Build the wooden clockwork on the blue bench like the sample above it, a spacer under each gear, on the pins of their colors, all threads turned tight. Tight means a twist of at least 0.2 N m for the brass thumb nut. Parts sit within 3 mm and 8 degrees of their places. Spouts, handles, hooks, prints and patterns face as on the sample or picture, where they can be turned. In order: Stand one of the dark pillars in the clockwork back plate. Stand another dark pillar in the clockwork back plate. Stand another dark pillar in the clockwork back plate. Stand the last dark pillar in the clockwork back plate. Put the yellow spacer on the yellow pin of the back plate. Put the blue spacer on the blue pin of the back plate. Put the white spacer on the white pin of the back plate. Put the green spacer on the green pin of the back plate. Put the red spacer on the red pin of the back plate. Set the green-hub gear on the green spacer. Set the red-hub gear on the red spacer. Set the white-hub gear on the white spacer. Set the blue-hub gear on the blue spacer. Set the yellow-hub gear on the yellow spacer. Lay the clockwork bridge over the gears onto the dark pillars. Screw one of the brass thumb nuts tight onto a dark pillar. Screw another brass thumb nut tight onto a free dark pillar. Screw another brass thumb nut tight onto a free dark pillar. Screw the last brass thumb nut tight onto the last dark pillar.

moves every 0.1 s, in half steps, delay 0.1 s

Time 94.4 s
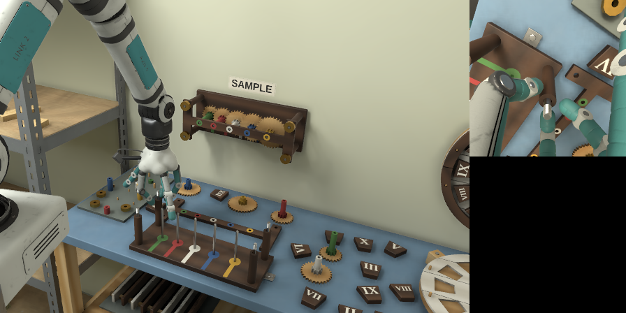C526 R459642492501600500572499569027t500478647i604466636m512517646r488517647l393465634e428500437

R467452557500472500500i508498493
R455478579499468502500i506498494
R450500590500466503500i504499496l499500499
R447500593502464501500i503499497l498499498
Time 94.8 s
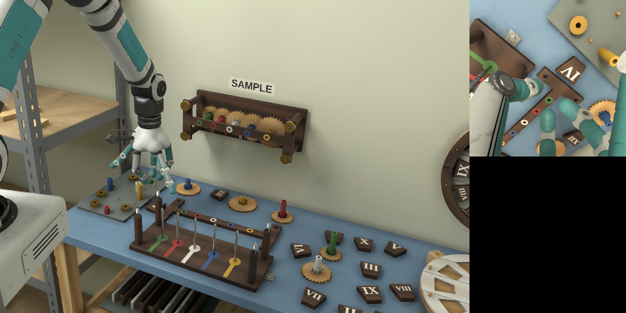C526 R451634506500600499556500583027t500478646i610464631m512517646r488517647l389464631e423499438

R448496589502466501500i504499496
R458526569502474501500
R473562545502484501500
R487566523502492501500i503499497
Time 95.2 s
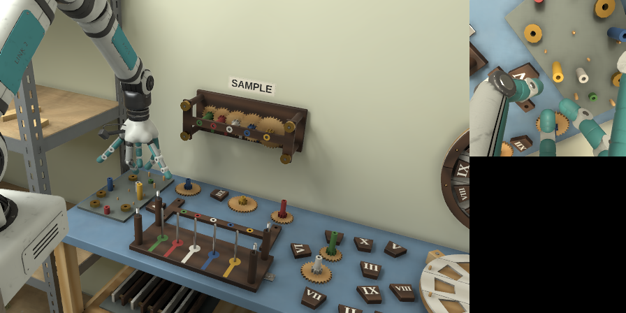C526 R440639523500600500535500594027t500478646i611464631m512517646r488517647l387463629e419507449

R497550508
R501524498
R501506496
hold
